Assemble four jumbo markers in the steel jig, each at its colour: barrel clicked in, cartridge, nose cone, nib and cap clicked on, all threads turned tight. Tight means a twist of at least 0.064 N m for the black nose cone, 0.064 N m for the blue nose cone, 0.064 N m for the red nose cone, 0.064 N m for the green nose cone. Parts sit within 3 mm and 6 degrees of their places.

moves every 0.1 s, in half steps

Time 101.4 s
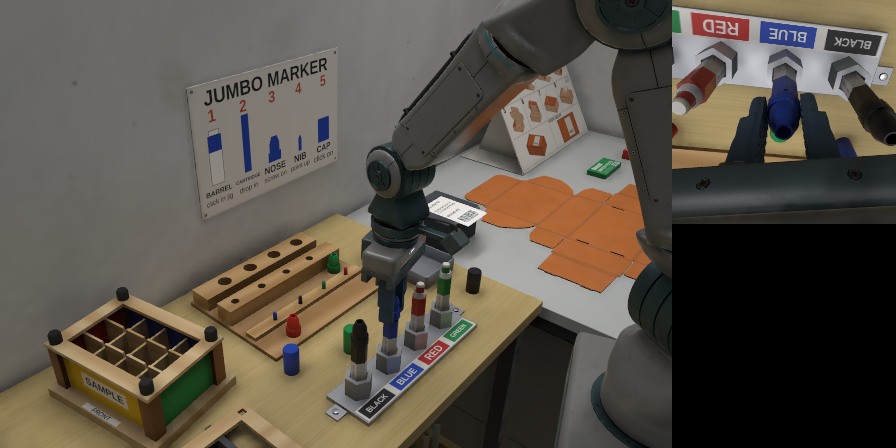C529 R520639428500600500442499419024e563517383

R500504500500572500500
hold
R500504500500506500500
hold
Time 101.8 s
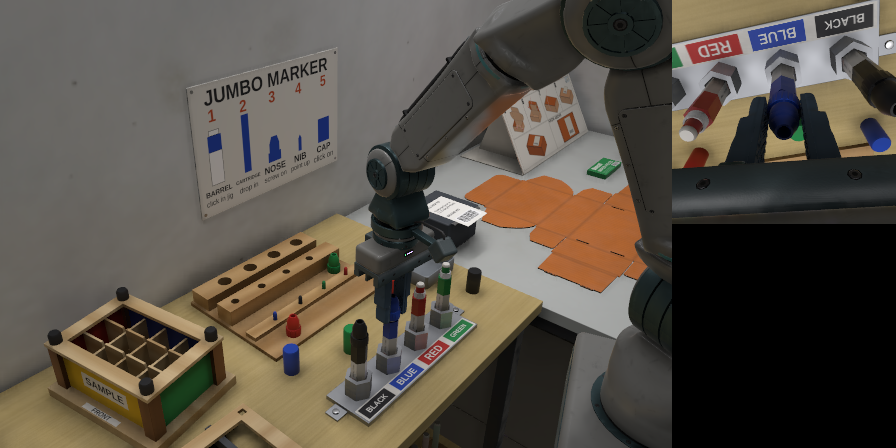C529 R520639427500600500425499433024e559519377

R500504500500500500510
R500504500500500500509
hold
hold
R500498500500492500500e498502494
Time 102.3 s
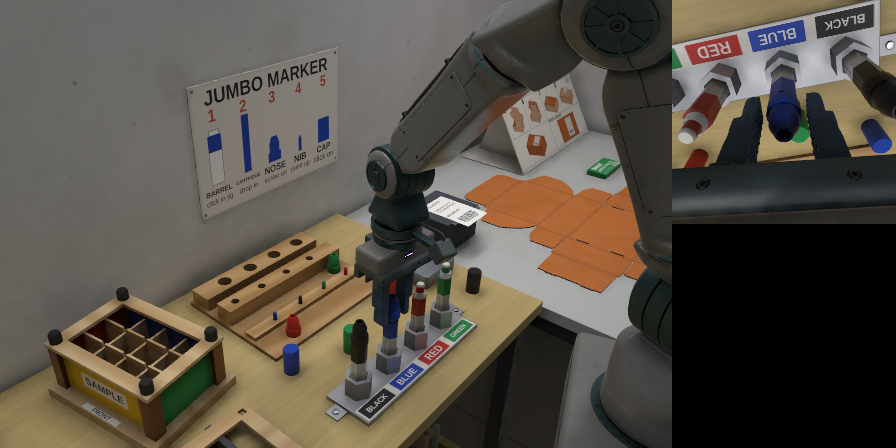C529 R520639427500600500425500433033e559519377

R498498500500454500500e500500496
R498498500500412500500
R500498500500388500500
R502496502500384500500
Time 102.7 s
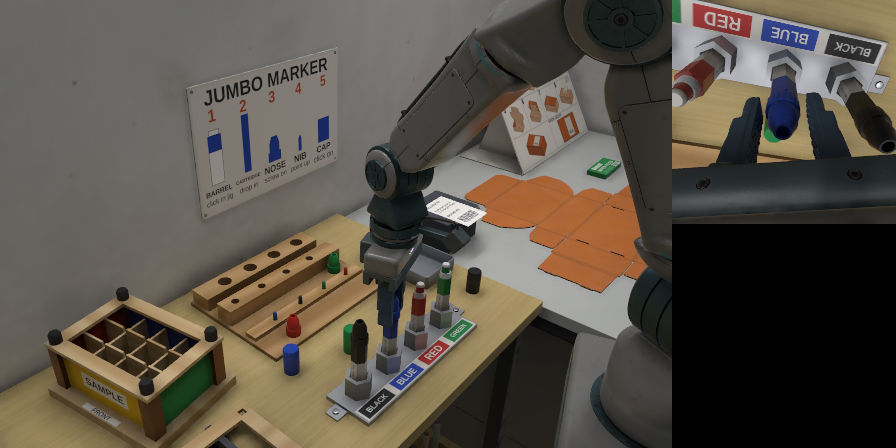C529 R520639427500600499467499405033e560518380

R502496500500384500500
R500498498500384500500
R500498500500384502500
R500500500500384502500
